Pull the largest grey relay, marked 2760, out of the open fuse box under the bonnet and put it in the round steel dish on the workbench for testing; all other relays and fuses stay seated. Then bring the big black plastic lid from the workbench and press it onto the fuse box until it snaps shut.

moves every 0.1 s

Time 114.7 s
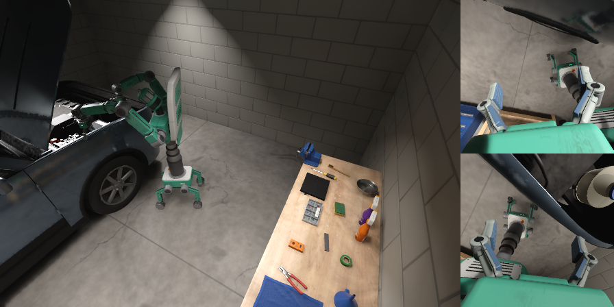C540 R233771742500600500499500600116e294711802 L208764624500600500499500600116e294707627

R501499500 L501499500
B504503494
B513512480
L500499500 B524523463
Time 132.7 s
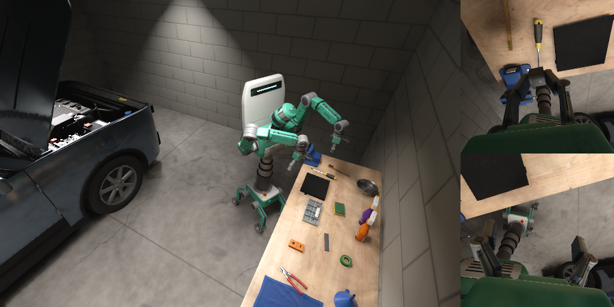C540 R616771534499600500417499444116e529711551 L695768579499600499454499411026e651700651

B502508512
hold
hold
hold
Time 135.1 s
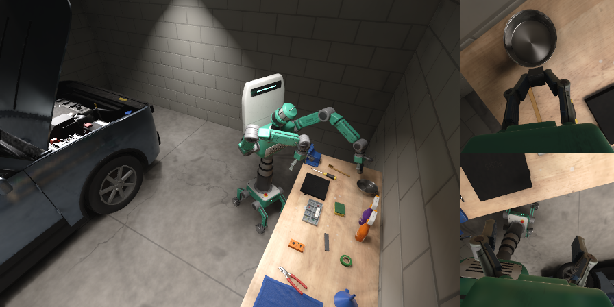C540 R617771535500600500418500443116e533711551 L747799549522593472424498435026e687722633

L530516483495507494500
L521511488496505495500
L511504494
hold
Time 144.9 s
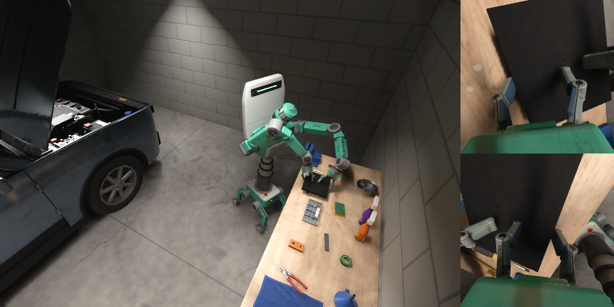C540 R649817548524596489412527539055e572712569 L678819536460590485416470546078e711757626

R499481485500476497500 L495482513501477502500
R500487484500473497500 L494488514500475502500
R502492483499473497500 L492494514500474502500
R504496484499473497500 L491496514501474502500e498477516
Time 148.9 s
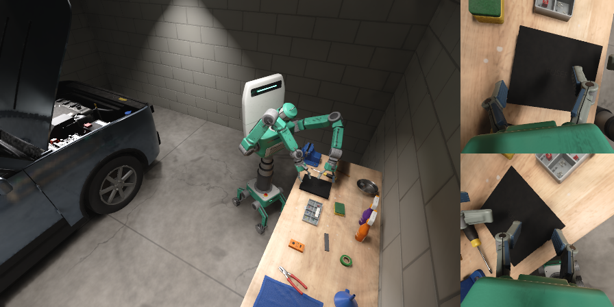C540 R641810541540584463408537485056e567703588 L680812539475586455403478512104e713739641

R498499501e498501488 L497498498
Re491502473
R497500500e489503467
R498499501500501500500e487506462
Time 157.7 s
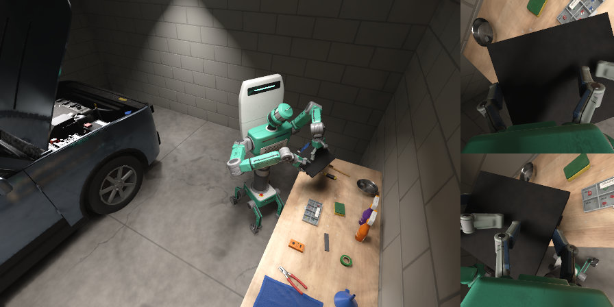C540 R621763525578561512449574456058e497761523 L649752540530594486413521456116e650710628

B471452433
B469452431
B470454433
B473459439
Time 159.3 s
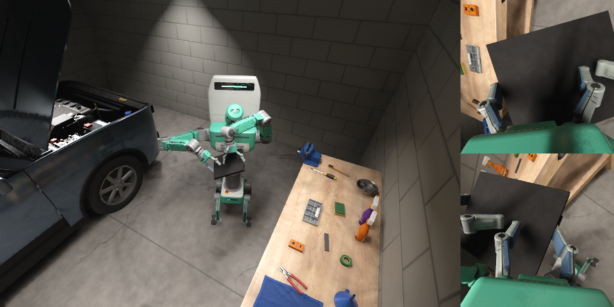C540 R466764527572560465434575492058e366761596 L497752524519594471404523514116e552710596

B493455443
B495464454
B497475468
B498487484
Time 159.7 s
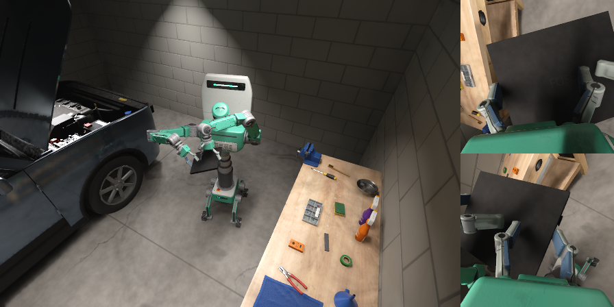C540 R432763538567560455434575501058e344760618 L462751531514594469407523527116e529709593

hold
L503502501
hold
hold
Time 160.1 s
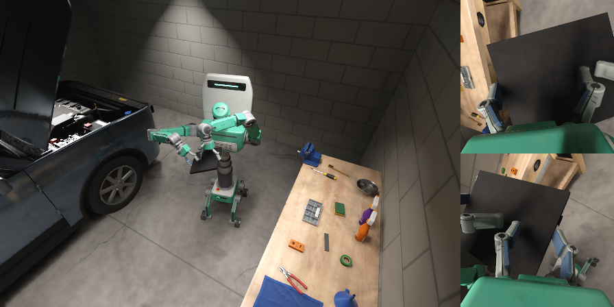C540 R434763538566561455433574502058e344760619 L464751530513594469407522528116e529709593

hold
hold
hold
hold
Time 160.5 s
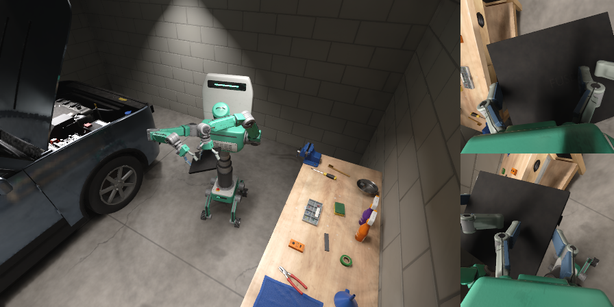C540 R432763538566560455433575502058e342760620 L462751531513594469407523528116e527710593

hold
B500500500
B502496495
B505486482
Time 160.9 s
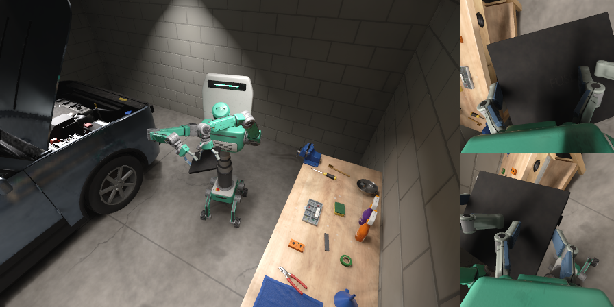C540 R432764538566560455433574502058e342760621 L462751531513594469407522528116e526710593

B509474466
B512462453
B515453442
B516448434
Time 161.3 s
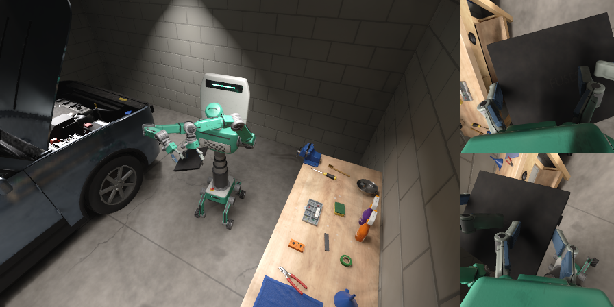C540 R401764545559561447434574512058e321761641 L429751533508594468411522541116e499710587

B516446431
B516448432
B515453437
B513461446
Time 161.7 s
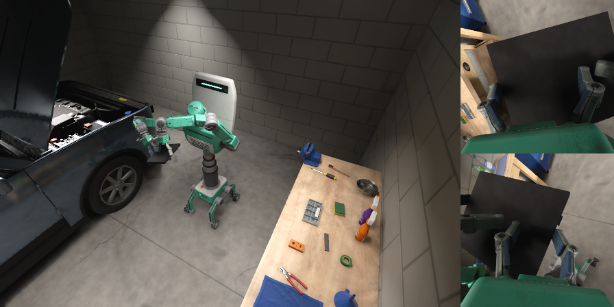C540 R352764566547560435438575524058e297761673 L378751549503594466422523558116e461710585

B510470459
B507481473
B503491487
B505494489
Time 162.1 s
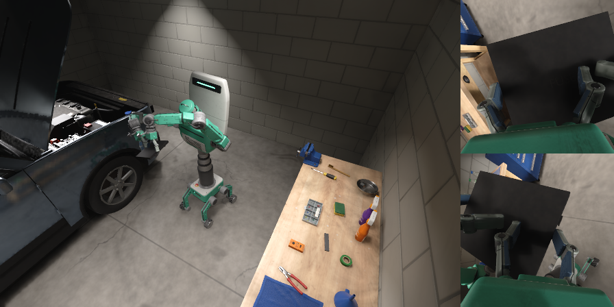C540 R334764578541560431441575530058e289760688 L358751558500594466427523565116e446709586

B513486477
B522475461
B529464448
B534458439
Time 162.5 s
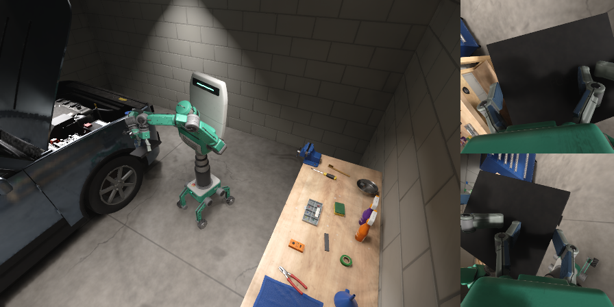C540 R317763585533561428443574537058e280761704 L338751562494594467434521572116e423710585

B536455434
B535458434
B532463440
B527470449
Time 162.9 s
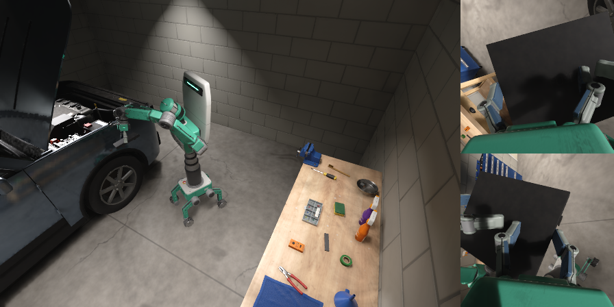C540 R279764612520560422452575545058e266761735 L297752586490594467448523582116e383710591

B520479463
B511489478
hold
hold
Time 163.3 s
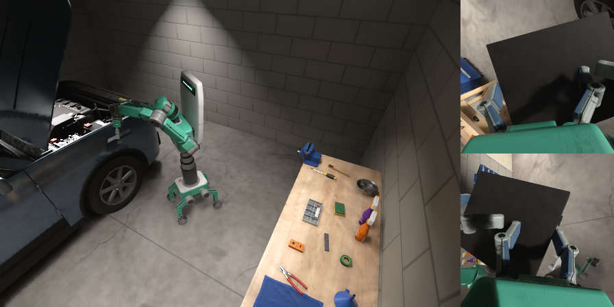C540 R264764626513560421456575550058e263760745 L279751599487594468457523587116e371709592

hold
hold
hold
hold
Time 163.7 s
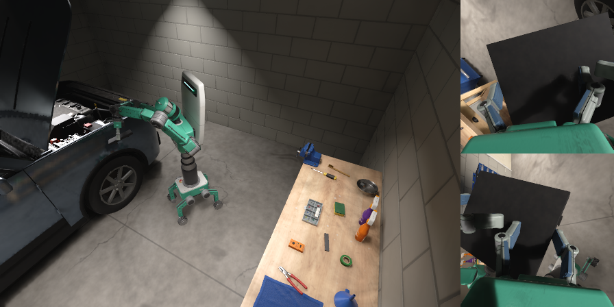C540 R266764624513561421456574550058e263760745 L281751596486594469456522587116e371709593

hold
hold
hold
hold
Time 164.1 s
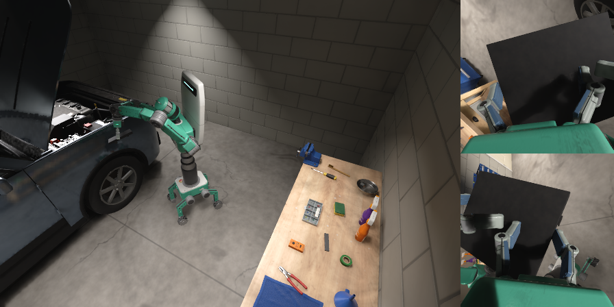C540 R265764625513560421456575550058e263760746 L280751598486594469456523587116e370710593

B503498496
B512493483
B525486466
B536479451
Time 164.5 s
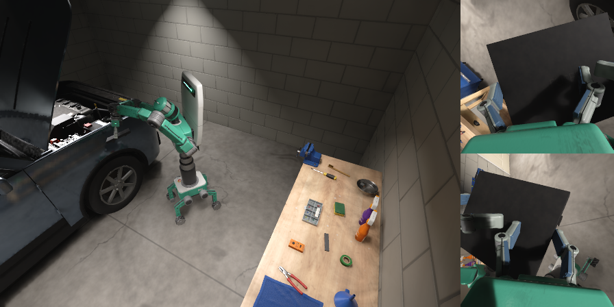C540 R259763630508561421458574552058e261761753 L272751602484594470461522589116e360710594

B542475442
B543474441
B538478448
B528484460
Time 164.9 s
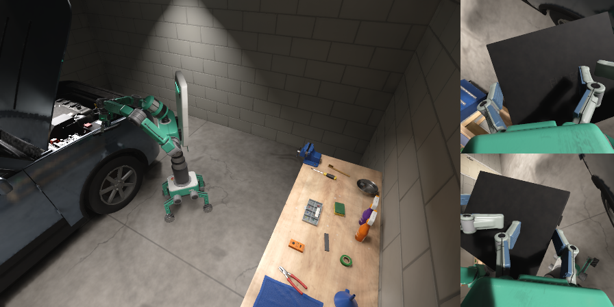C540 R230764657495560420468575558058e256761775 L239752627480594472477523595116e326710603

B515493478
B508498488
B515497480
B529493463
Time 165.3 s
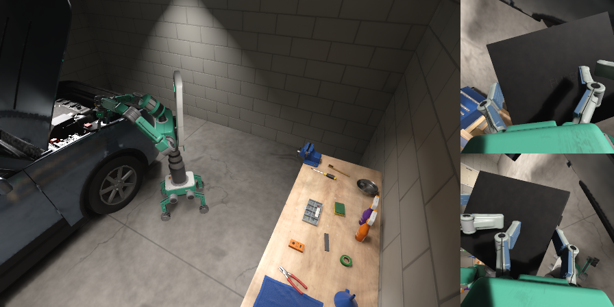C540 R225763664491560421471575560058e256760781 L232751634478594473482523596116e316709604

B540488449
B545485443
B544485445
B536488455
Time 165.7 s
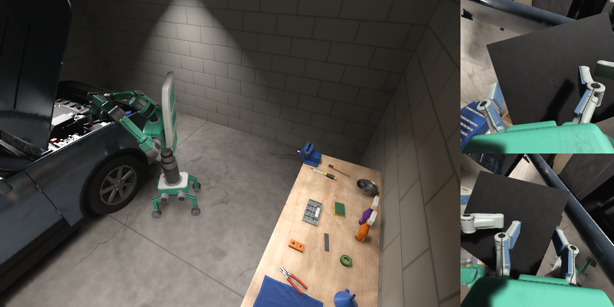C540 R204764688477560424482574564058e256761799 L205752657475594478499522597116e285710615

B523493471
B511499486
B511502485
B523501470
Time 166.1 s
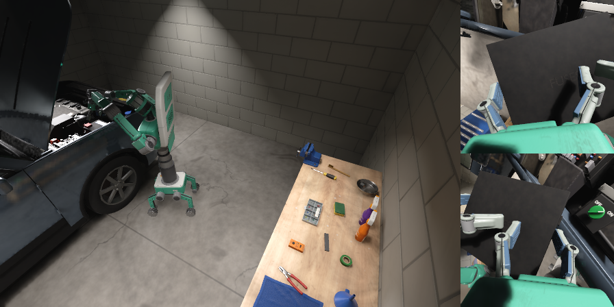C540 R199763700472560425486575565058e256760805 L198751669473594479505523597116e274709619

B537499454
B545497446
B544496446
B537496455
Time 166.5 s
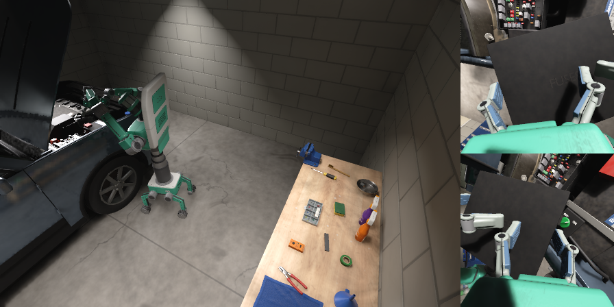C540 R184764719461561431497574567058e259761816 L179752689470594484520522595116e248710630

B523498472
hold
hold
hold
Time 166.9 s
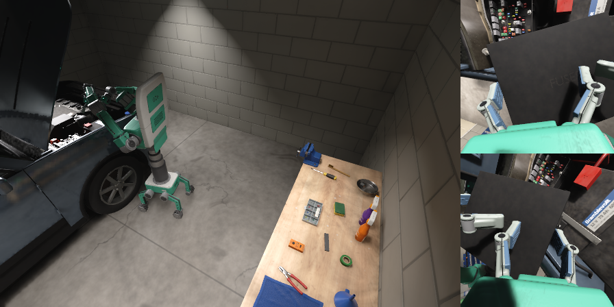C540 R182764729458560432500575566058e260760820 L175751698469594485525523594116e240709635

hold
hold
hold
hold
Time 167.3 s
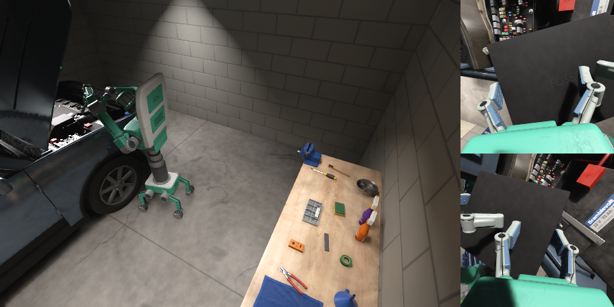C540 R181764727458560432500574567058e260760820 L175751697469594486525522594116e240710635

hold
hold
hold
hold
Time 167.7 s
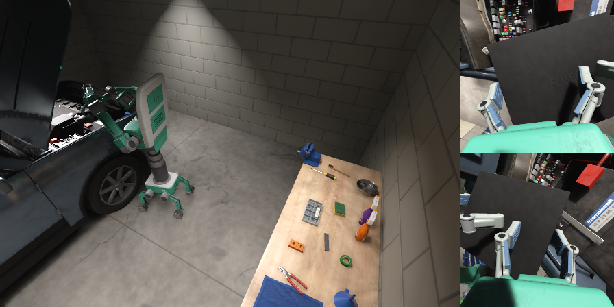C540 R182764728458560432500575567058e260760820 L175751697469594486524523594116e240710635

hold
R502493491 L504503505
R500493489498500501500 L503505506
R496496487500501501500 L497509504503502500500
R490499484502503502507 L489515501506504500500
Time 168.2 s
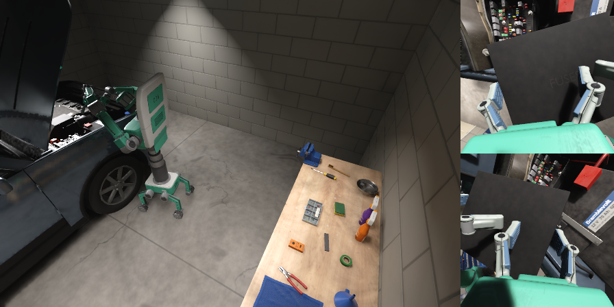C540 R181764727457562434501573568059e260759819 L174752697469594486525522594116e239710634

R483503480504505502500 L480521497509506500500
R478506477506506503500 L473526494511508501500
R475507476507507503500e480489474 L470528493512509501500
R475507476508507503500e479490472 L471528494513509501500
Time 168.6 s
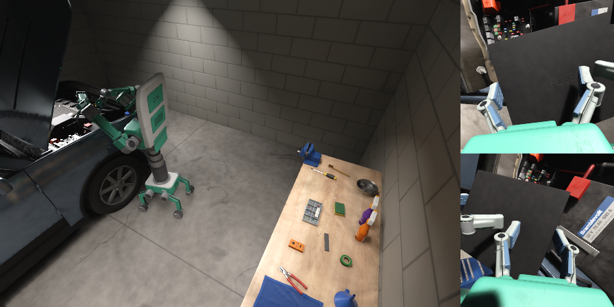C540 R170770722450570449508562578059e254754811 L160762692467594504536509593116e232712624

R475508476508507503500 L472527495513509501500
R476508476507507503500 L472526496512509500500
R476510476507507503500 L472527496512508500500e471526479
R475510476508507504500 L472526497512508501500e472529479
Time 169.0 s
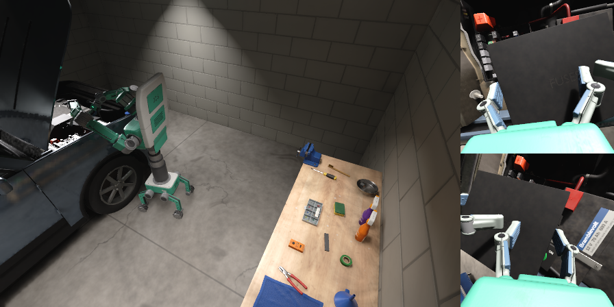C540 R159777716444576467517550585059e246749798 L145773686467592522547495588116e222720612

R474510475508507504500 L473526497512509501500
R475510474507506503500 L474524497512509501500
R480507477506505503500 L480519500511507501500
R486504481503503503500 L487514503508505500500
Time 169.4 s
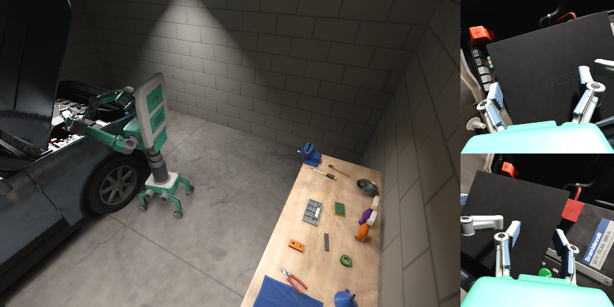C540 R149782710440578484526538589059e240746783 L133783682469587538556485582116e212731603

R493500486500501503500 L497506507505503500500
hold
hold
hold
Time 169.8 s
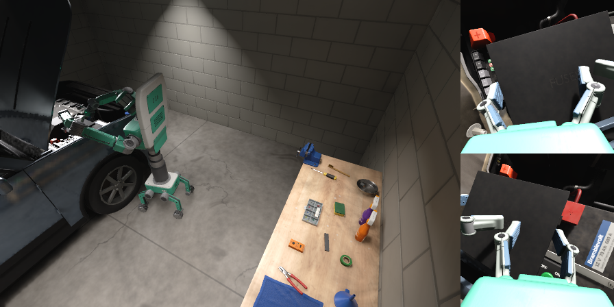C540 R148783710439578486527537589059e239745780 L131784681469586540557483581116e211734601

L507499511
hold
R499497491 L506500510
R494500488e491511491 L500503507
R487505485 L492507503
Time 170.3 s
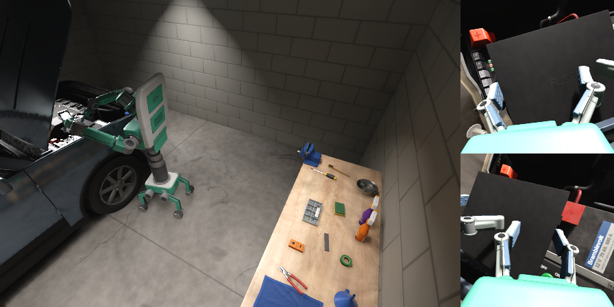C540 R147783709439578486526537589059e238746779 L130785680469586540557484581116e210734601

R477512480 L483513498
R471516477498500502500 L476517494502502499500
R469517476498500502500 L473519492
R470516476 L473519491
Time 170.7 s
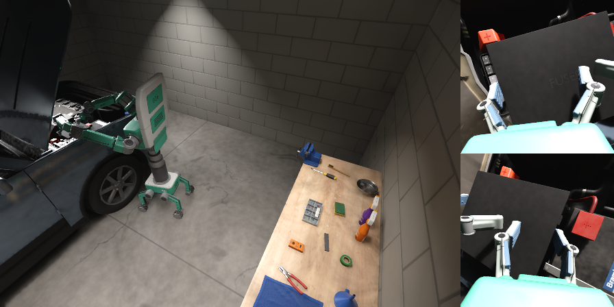C540 R135791703439578486527537589058e232753767 L118792675470586541558483580116e205743603

R473515477 L476517491501501499500
R477513477 L480515491
R482512477498500502500 L485514491
R487511478 L491513491
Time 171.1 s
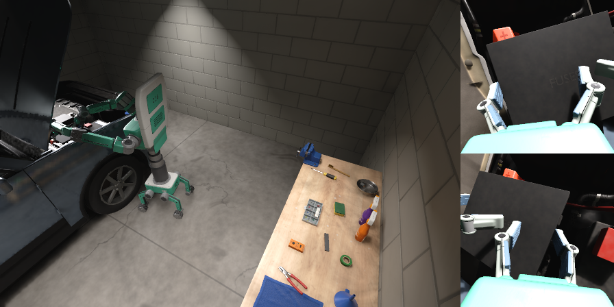C540 R124798696439578486528537589058e228761751 L107800667471586541558482579116e200753607

R493511482 L497512496
R498511488 L502513502
R500509493 L504511507
R502506495e497514495 L505508508
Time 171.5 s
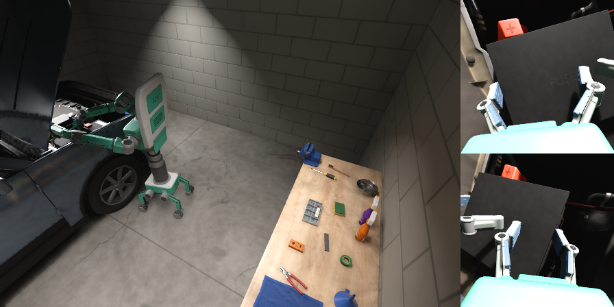C540 R121804692439578487528537589058e227765746 L104805664470586541558482579116e199757606

R503503494e497512494 L506503508
hold
hold
hold
hold
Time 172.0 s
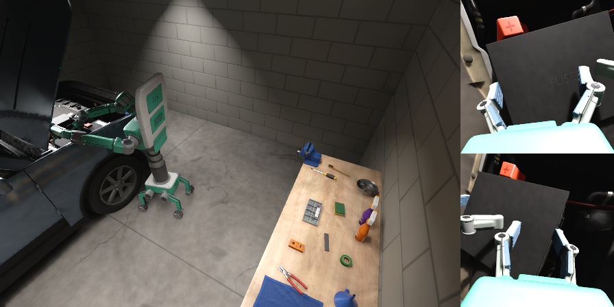C540 R121805692439578487528537589058e227766746 L104806664470586541558482580116e199757606

R502499494 L506501508
R503501494 L506503508
R503503494 L507505508
R503505494 L507506508
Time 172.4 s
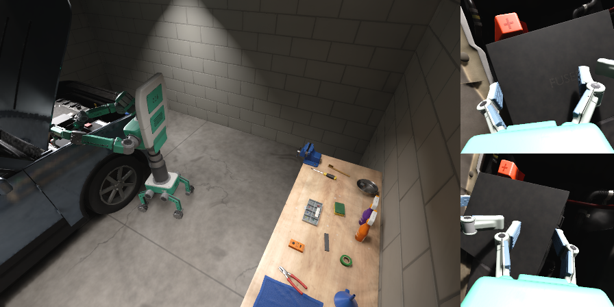C540 R121807692439578487528537589058e227767747 L105809664470586541558482579116e198758606

R503505494 L506505508
R503504494 L506505508500501499500
R502502494497499500500 L506504508
R502501494 L506502508
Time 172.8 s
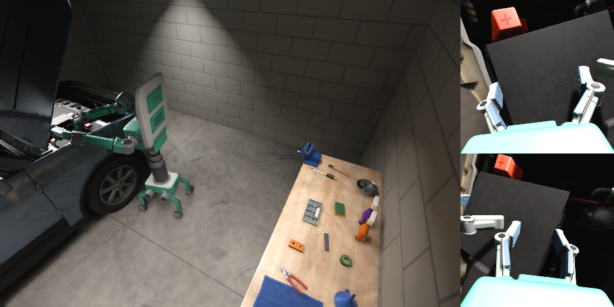C540 R122809692439578486528537589058e226768747 L105811664470587540558483579116e198758606

R502499494498499501500
hold
hold
R504497497 L504499506
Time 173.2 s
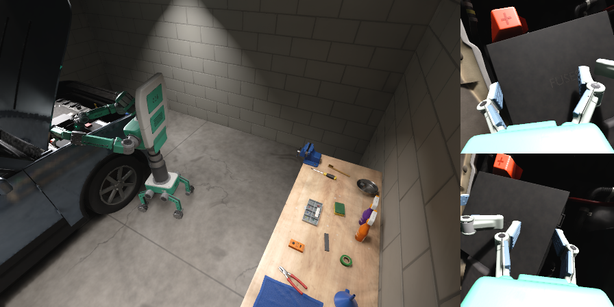C540 R122810692439578486528537589058e226768747 L105811664470587540558483579116e198759606

R506497499 L503499503
R508496503 L502499501
R508495505 L501498498
R506492507 L501496498
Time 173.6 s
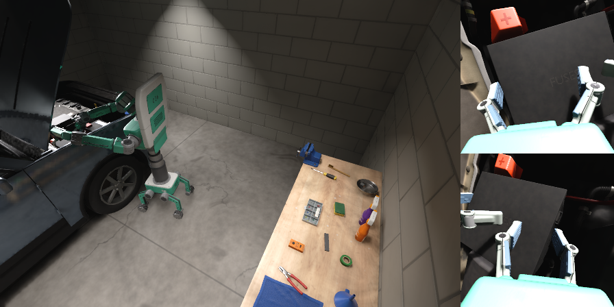C540 R124809694438577485527539588056e227766752 L104811664471586541559482579116e198759606

R504488504 L501494499
R506481503 L501491500
R511474503 L501489501
R523471504e505484516 L502488502
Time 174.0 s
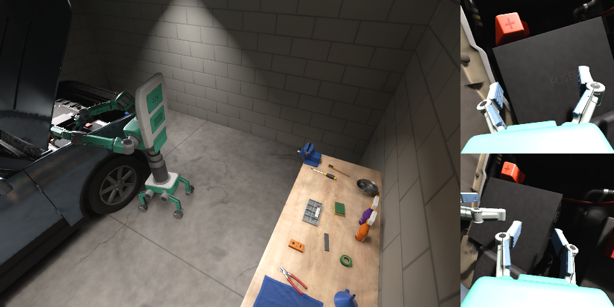C540 R127800695438577485527539588056e228762755 L104808663471586541559482579116e198759607

R535471503e508479525 L503489503500500501495
R540471504e510477526 L507492507497498501500e500499505
R540471504e512477523 L511495511494496502488
R540471504e513478520 L513498515493494503500
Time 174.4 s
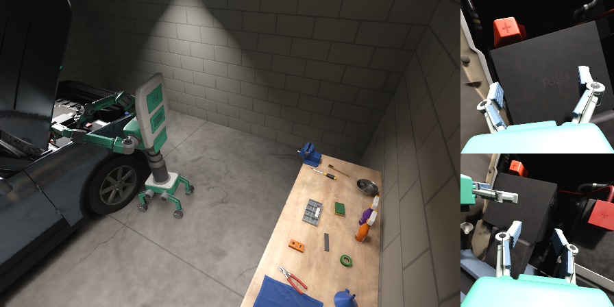C540 R143788696438577485527539588056e233750767 L106806667468588535556487582111e199756608

R540472503e513479517 L514499516492494503482
R541471503e514480516 L515499517492494503500
R539473503e514482514 L514499515492494503500
R532478502e511486510 L510501509495496502500
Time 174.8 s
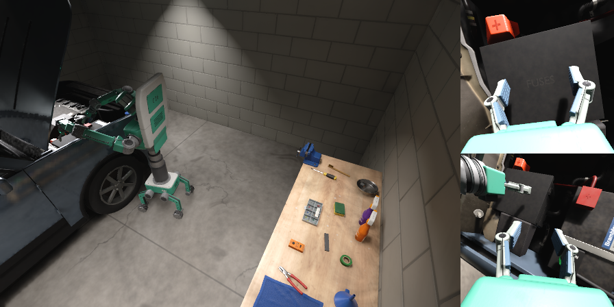C540 R160777697438577484526539588056e240740776 L112806674461590522548499588098e202748613

R523483501e507491506 L505502505498498501500
R511491501 L502502501
hold
hold
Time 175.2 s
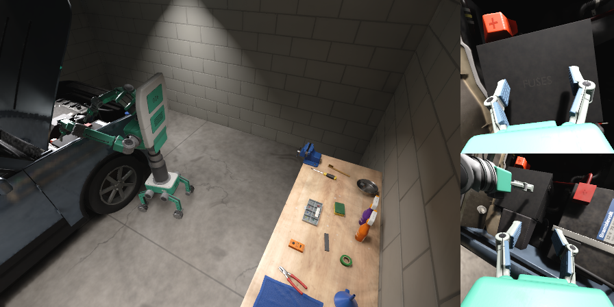C540 R164774697438577484527539588056e243737777 L112807674461590521547500588098e203747614

R502499500
hold
hold
hold
R502498501 L502498501
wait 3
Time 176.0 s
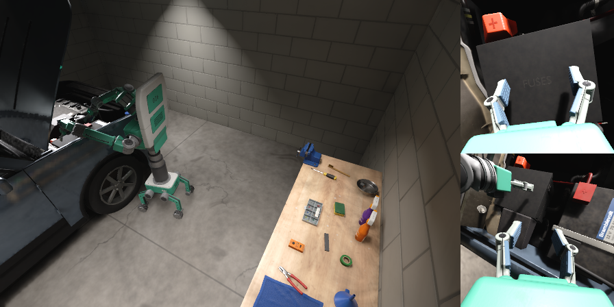C540 R164774697439577484527539588056e243737778 L112807674461590521547500588098e203747614

R501499501 L500503500500501500500
L499507499
L499508499500501499500
L500507499
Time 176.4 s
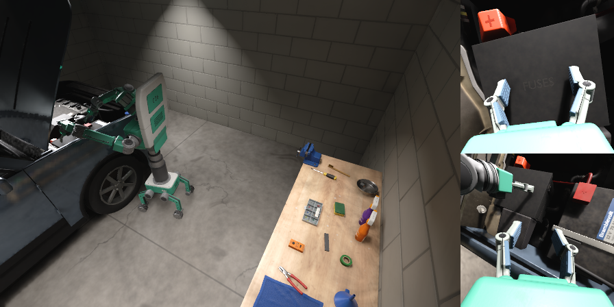C540 R164774697439577484527539588056e243737778 L111810674462590522549500587098e202749614

L502507500
L502510500
L502514500
L502517500499501499500
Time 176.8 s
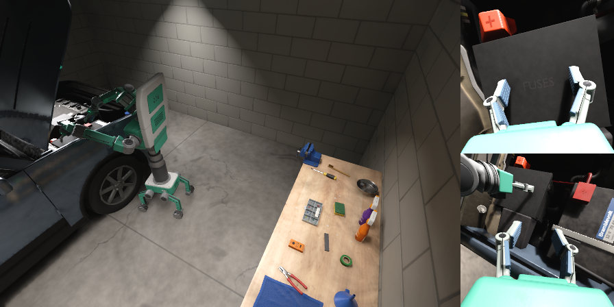C540 R165774697438577484527539588056e242737778 L111810674461589522549500587098e201749614

L502520500
L502523500
L502526500
L502529500
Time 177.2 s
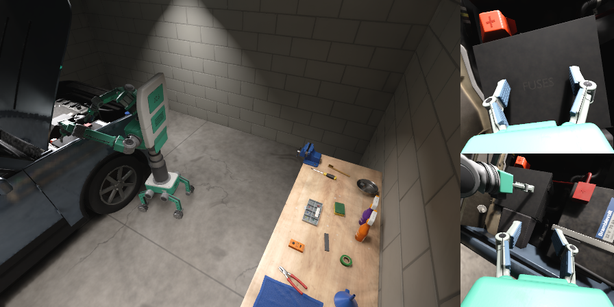C540 R165774698438577484527539588056e242737778 L111810674459589522548500587099e201749614

hold
hold
hold
L501529499
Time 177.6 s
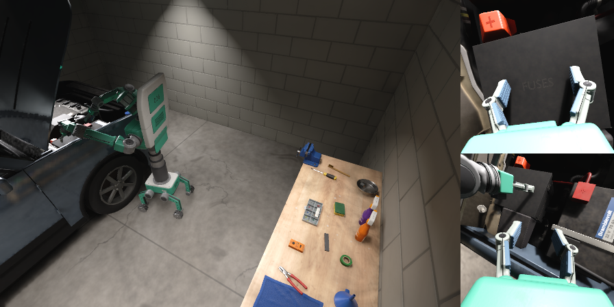C540 R165774698438577484527539588056e242738777 L111811674459589522548501588100e201749614

hold
R498500500500500500503 L501528499499501497515
R502499504501500498500 L501524499
R507498509501499496508 L501517499
R514497515502498494500 L502506499
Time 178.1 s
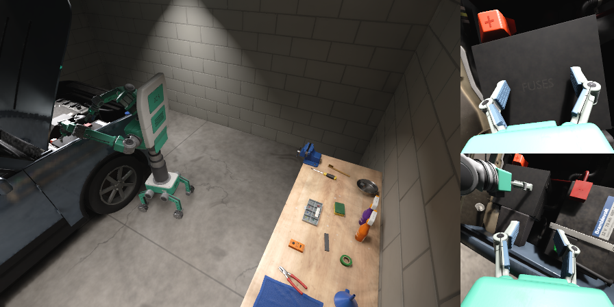C540 R166773699440578485527538588063e243737779 L111811674460589522548501588105e201750615

R521495519503498493506 L504490498
R525493521503498493500e509499518 L508478498500500499500
R526493521503498492505e508501518 L514467499500499499500
R525494523503498492500e508500516 L527465499499499498500
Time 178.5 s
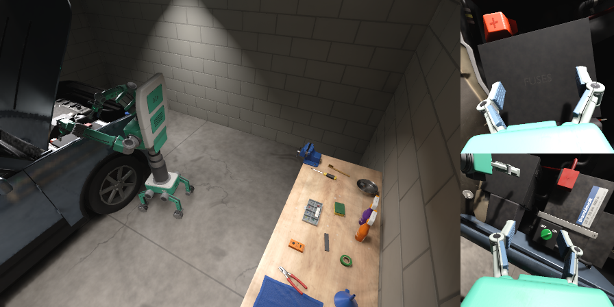C540 R176772709450585486528531591075e248736787 L113804674463590521548500588115e204745614

R524493523503498492506e509500516 L537465499499498497500e515472487
R525494522503498492500e508501515 L542465498498497496500e517472487
R524495522503498492505 L543465498498497495500
R523495523503498492500 L542466498498498495500
